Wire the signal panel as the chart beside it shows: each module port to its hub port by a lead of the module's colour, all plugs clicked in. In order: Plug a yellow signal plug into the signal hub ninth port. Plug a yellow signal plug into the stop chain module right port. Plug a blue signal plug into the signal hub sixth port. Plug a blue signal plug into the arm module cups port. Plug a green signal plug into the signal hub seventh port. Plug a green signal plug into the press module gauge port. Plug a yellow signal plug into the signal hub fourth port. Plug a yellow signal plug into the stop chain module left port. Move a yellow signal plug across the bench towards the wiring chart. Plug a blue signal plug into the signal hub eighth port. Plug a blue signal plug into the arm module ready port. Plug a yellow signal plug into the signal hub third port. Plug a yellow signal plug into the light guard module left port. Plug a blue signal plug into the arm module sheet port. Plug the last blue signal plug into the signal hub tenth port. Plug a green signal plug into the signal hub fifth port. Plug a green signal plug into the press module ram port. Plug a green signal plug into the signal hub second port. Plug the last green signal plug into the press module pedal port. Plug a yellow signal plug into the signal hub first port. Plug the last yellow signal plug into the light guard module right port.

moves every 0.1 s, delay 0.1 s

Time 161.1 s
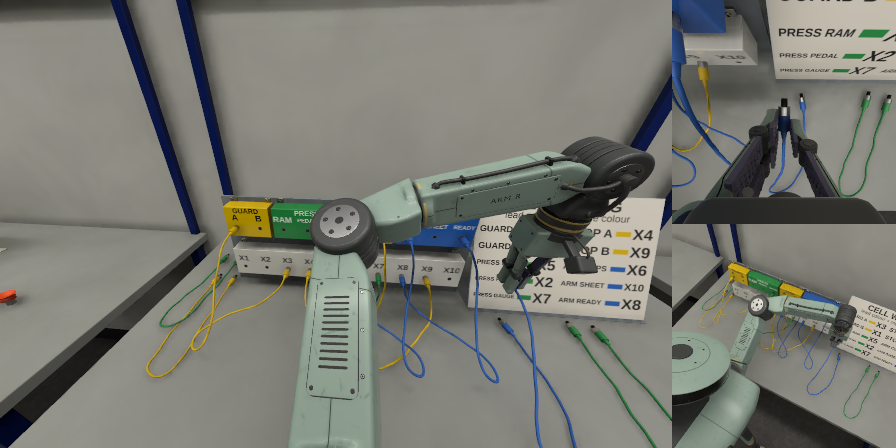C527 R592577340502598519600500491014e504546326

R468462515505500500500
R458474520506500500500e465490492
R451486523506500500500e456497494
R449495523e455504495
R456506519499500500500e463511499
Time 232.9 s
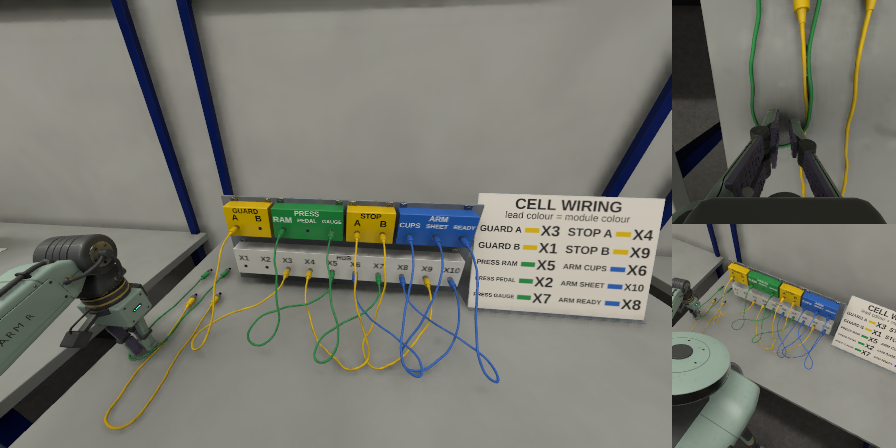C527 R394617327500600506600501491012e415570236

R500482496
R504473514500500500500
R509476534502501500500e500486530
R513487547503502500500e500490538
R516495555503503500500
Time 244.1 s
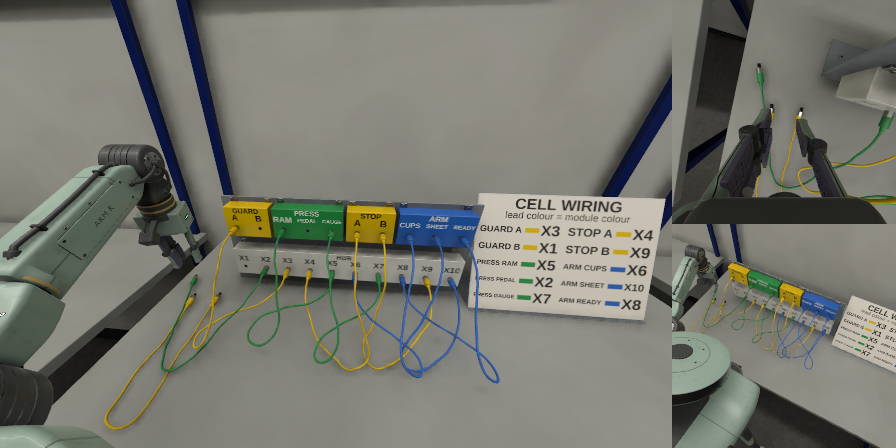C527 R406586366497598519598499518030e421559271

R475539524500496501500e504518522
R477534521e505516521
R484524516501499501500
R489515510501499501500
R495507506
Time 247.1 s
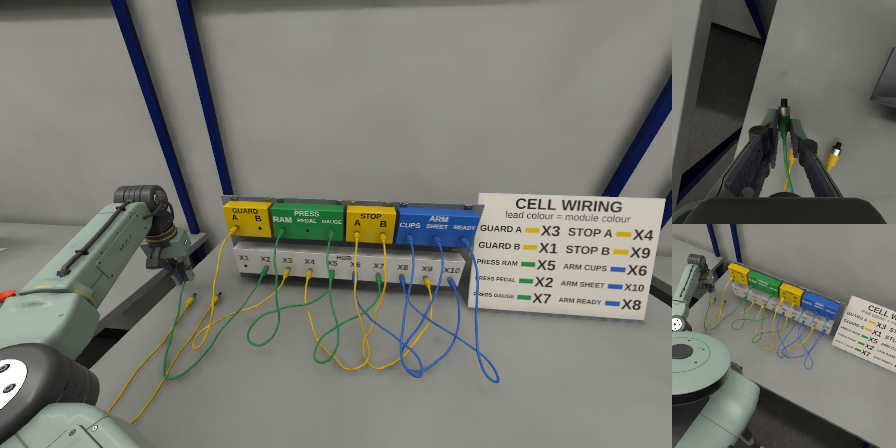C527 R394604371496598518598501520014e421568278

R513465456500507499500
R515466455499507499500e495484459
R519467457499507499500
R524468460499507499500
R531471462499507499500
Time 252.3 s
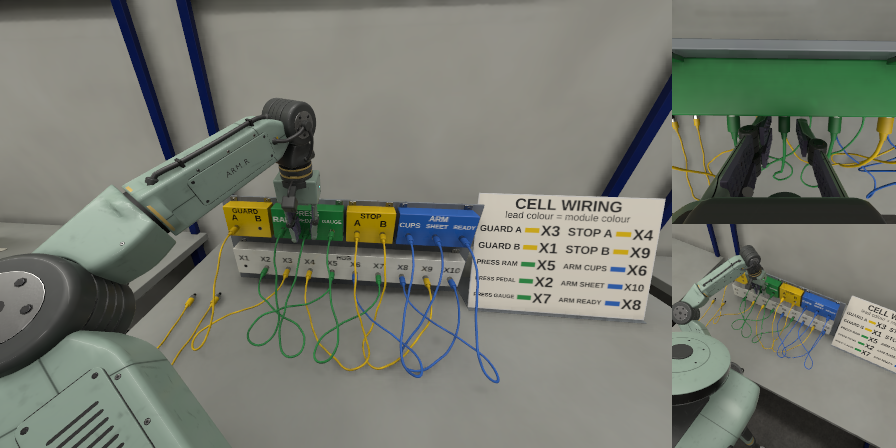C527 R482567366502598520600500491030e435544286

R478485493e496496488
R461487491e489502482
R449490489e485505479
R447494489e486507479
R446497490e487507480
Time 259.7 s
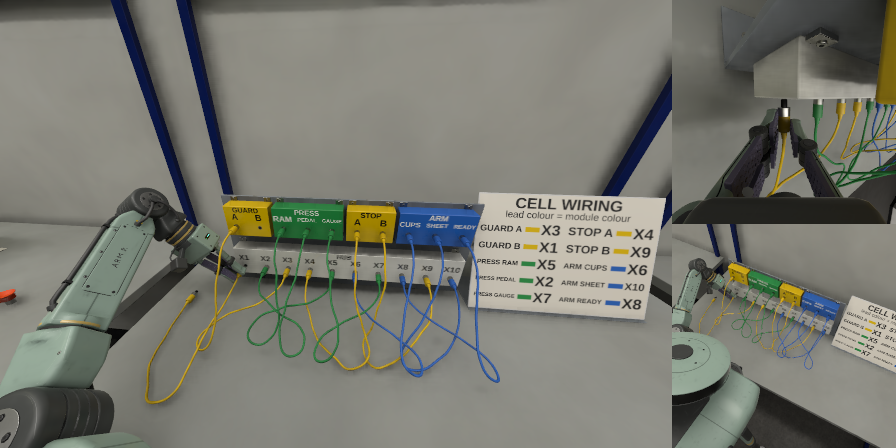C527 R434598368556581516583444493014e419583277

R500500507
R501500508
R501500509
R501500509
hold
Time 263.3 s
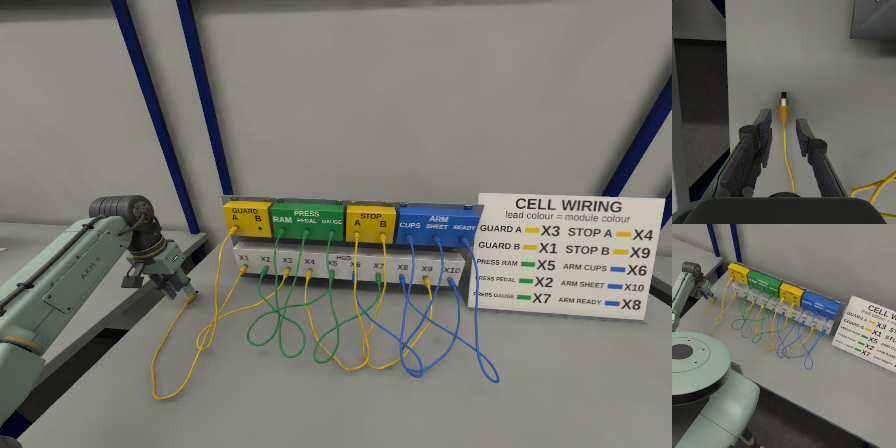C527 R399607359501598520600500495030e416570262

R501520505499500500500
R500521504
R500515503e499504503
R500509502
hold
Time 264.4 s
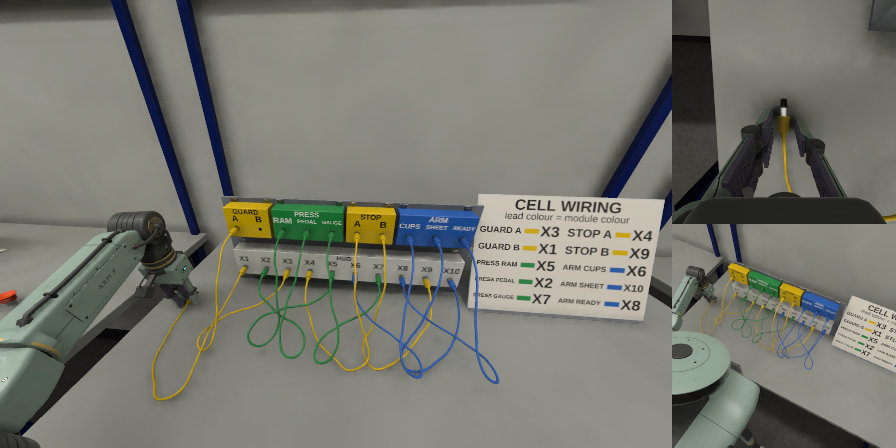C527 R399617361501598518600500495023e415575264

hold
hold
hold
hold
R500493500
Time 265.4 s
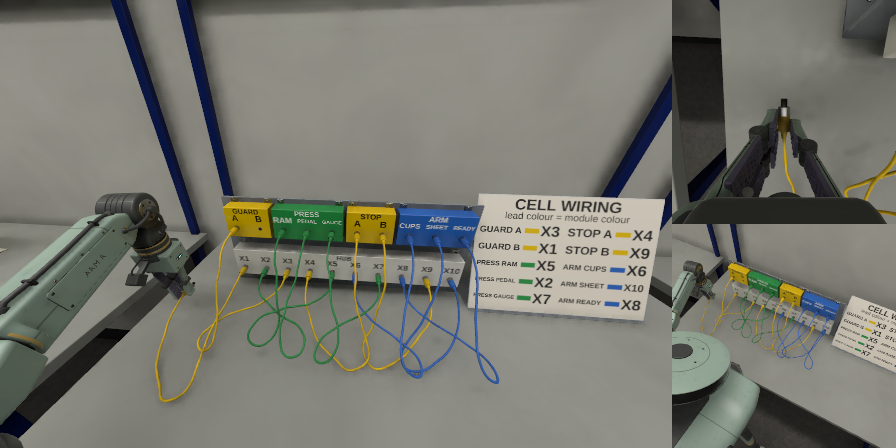C527 R402603358501598518600500495014e416570262

R518452481
R519454481500501499500
R523454482500502499500
R528456483e507476491
R534461488e508476495
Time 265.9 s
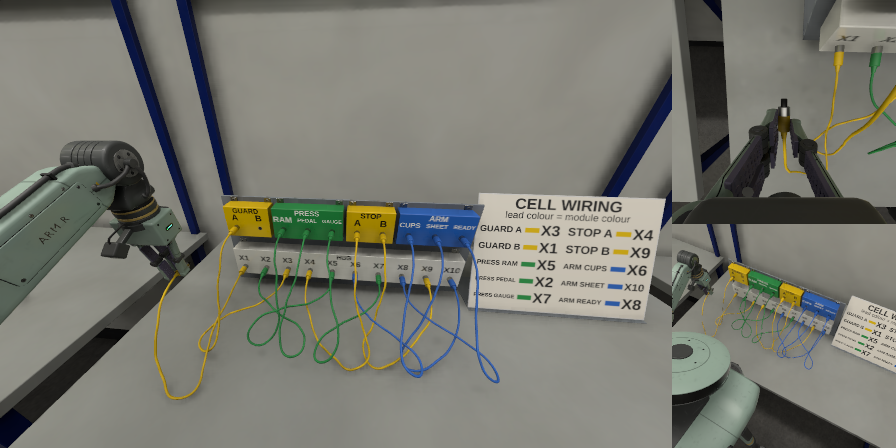C527 R413579349501598519600500493014e418558256

R540466492500501500500e509477499
R547475499e508483505
R550484506e506491514
R550492515
R546497522e506500531
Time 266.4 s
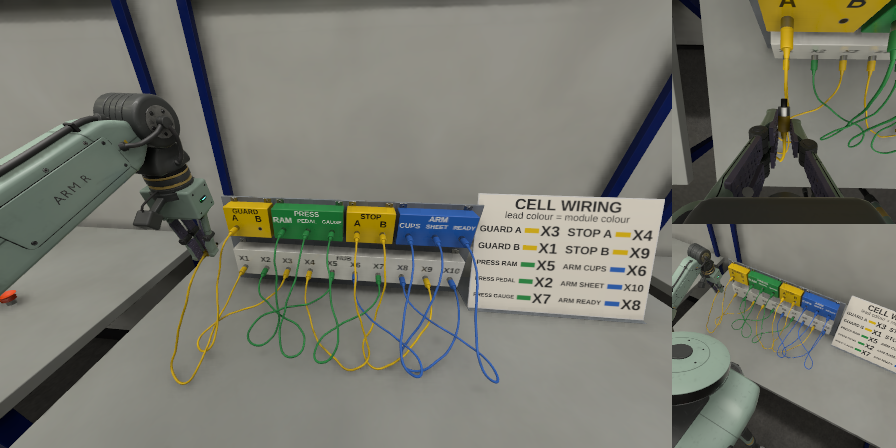C527 R435565348501598519600501492014e422548256

R537502529501500499500
R527506533
R514506529
R507504519
R502502509
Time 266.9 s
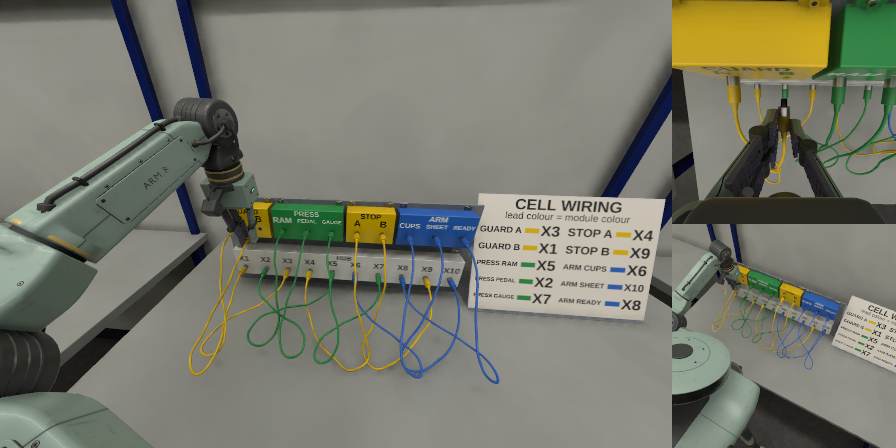C527 R450567362502598519600500492014e426548272

R501501503
R500500501501500500500
hold
hold
hold
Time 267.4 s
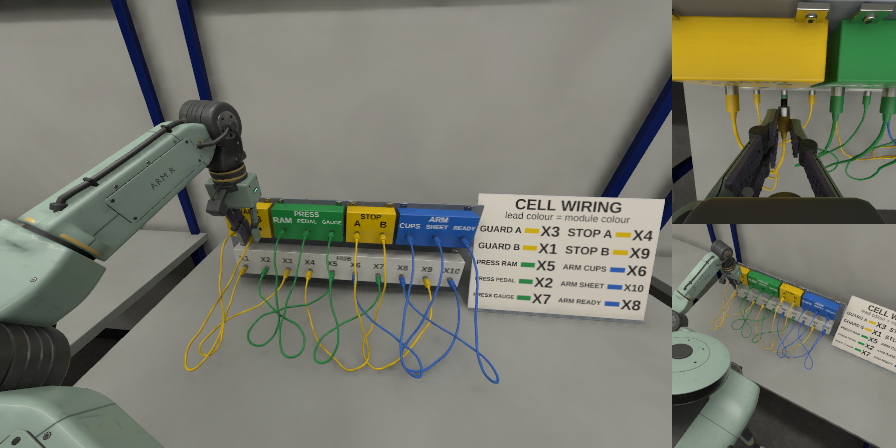C527 R450567363502598520600500492014e426549274

R500500501
R500500503
R501500505
R501499506
R501499506
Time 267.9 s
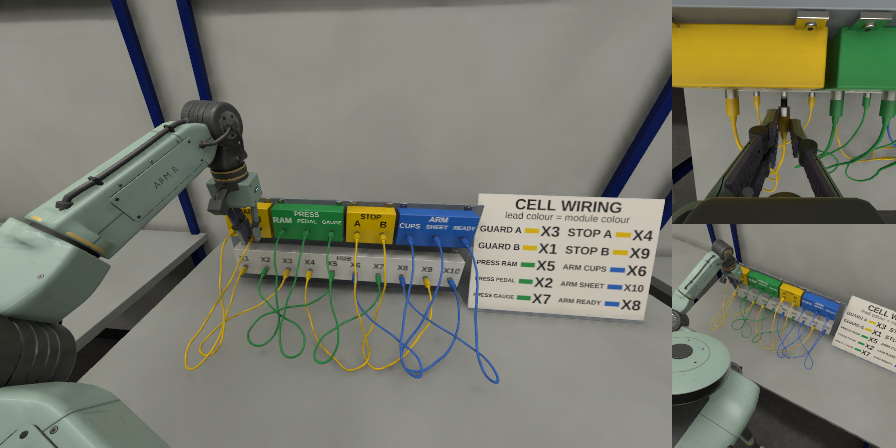C527 R450567365502598520600500492014e427549275

R501500506
R501500506
R500500506
R500500506
R500500507e503498503
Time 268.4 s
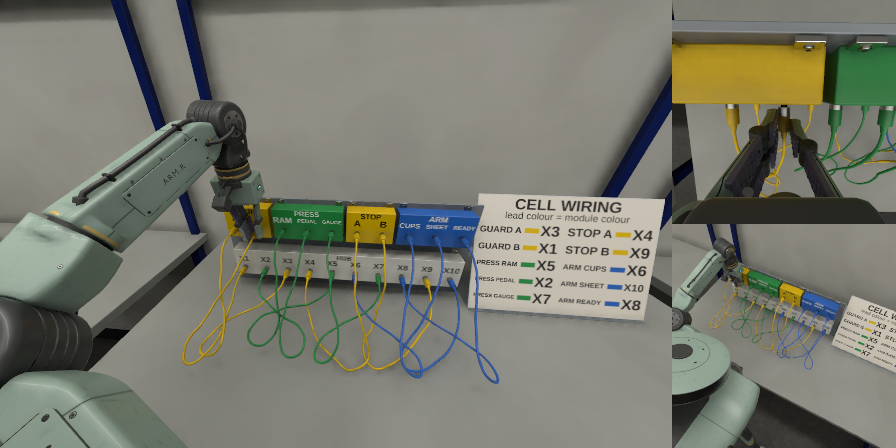C527 R451567367502598519600500492014e428549278

R500500508e504496504
R500500509501500500500
R500500509
hold
hold
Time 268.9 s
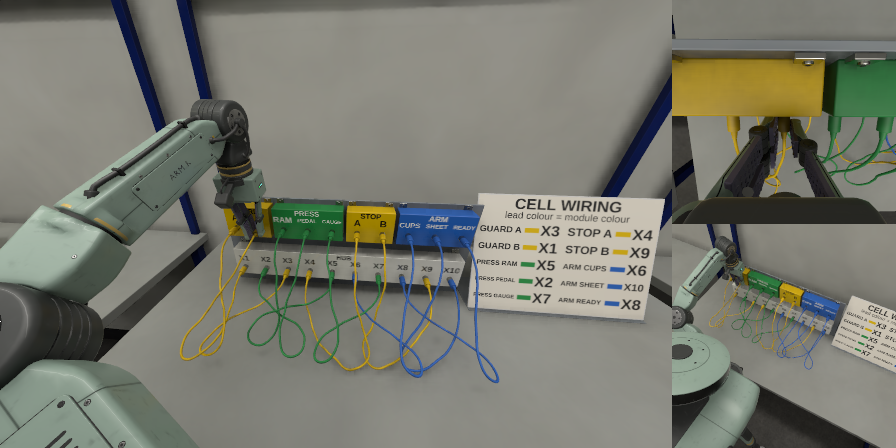C527 R451567369502598518600500491014e430547280

R500500503
R500500501502500500516
hold
hold
hold
hold
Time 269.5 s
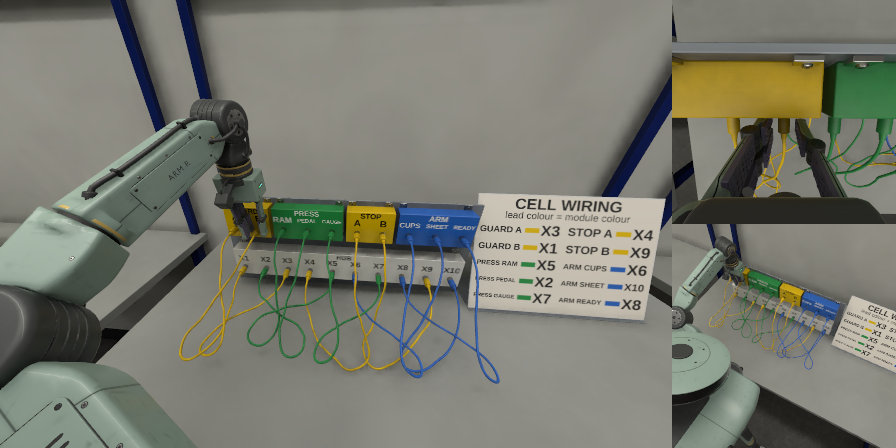C527 R451567370502598520600500491030e429548279

hold
R500499499
R499493496
R499487491
R498482476502500500500
R497481461504500500540
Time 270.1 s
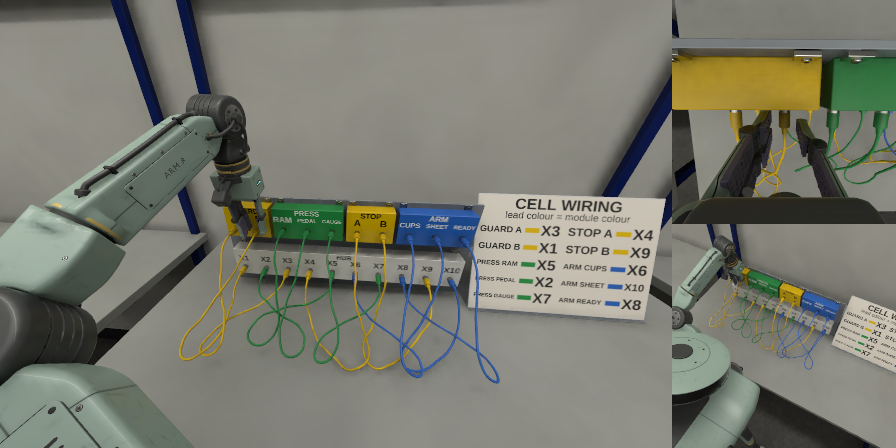C527 R451564368502598520600500491030e429547278

R495482450505500500500
R495485446505500499500
R495489446505500499500
R495489445505500499500e488511451
R495490449504500499500e495503447
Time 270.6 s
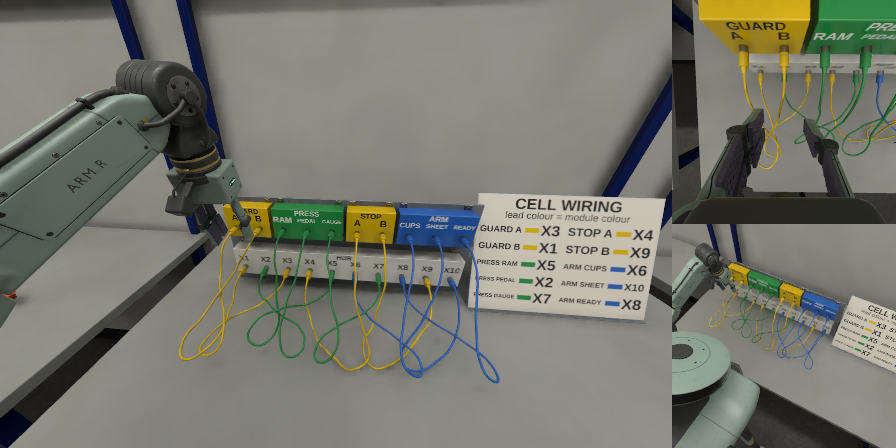C527 R449556344502596529600501491053e421549257

R496491454504500499500e500498447
R497494466503500499500e501500462
R498496478
R499499491
hold
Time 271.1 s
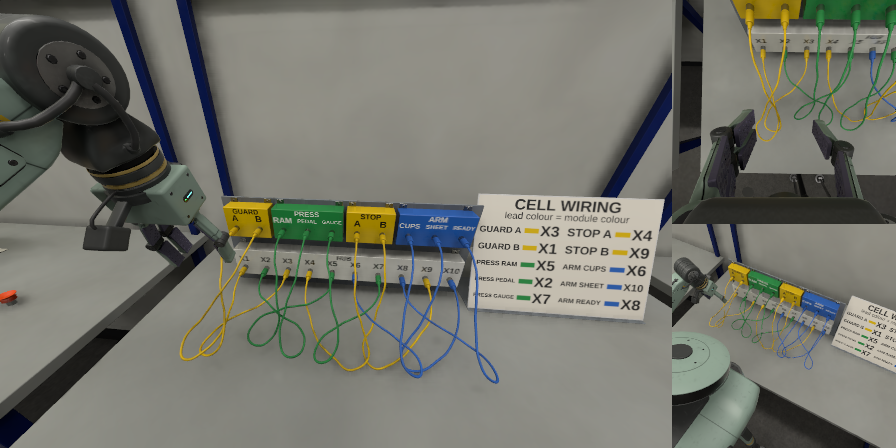C527 R447552323502593536600501492070e420551235

hold
R500500500500500500500
hold
hold
hold
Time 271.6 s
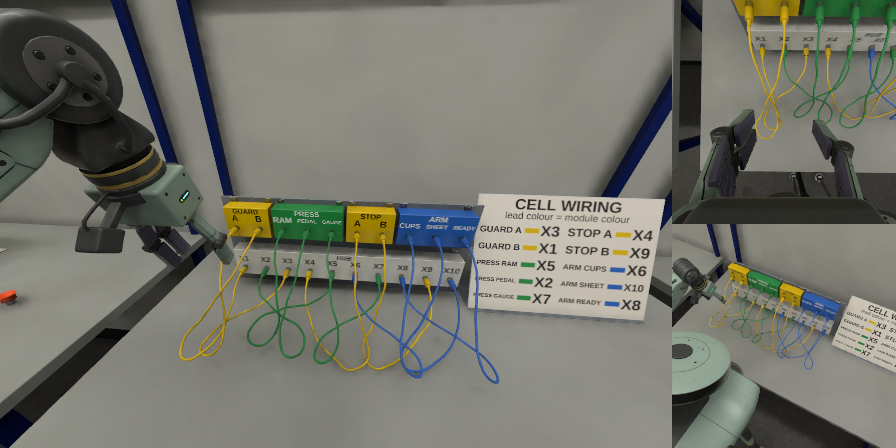C527 R447552323503593536600500492070e420551235

hold
hold
hold
hold
hold
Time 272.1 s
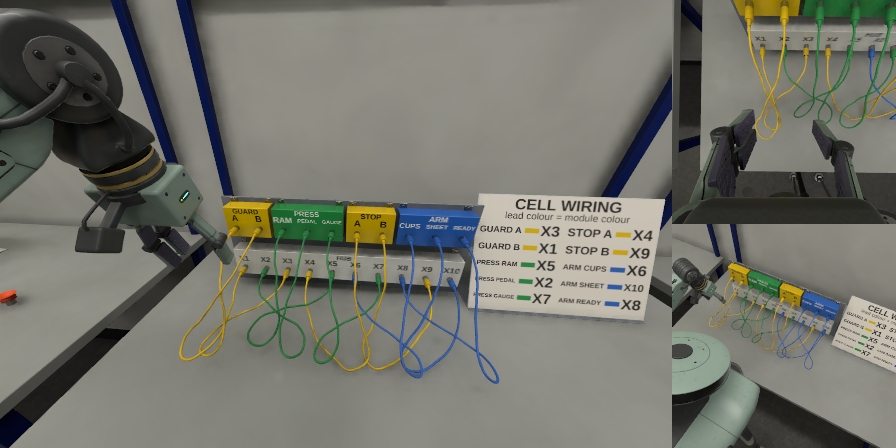C527 R447552323503593536600500492070e420551235

hold
hold
hold
hold
hold
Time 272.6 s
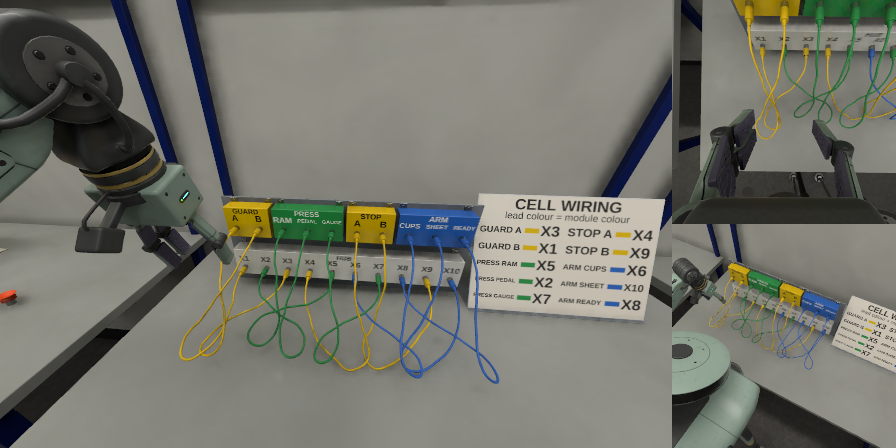C527 R447552323503593536600500492070e420551235

done
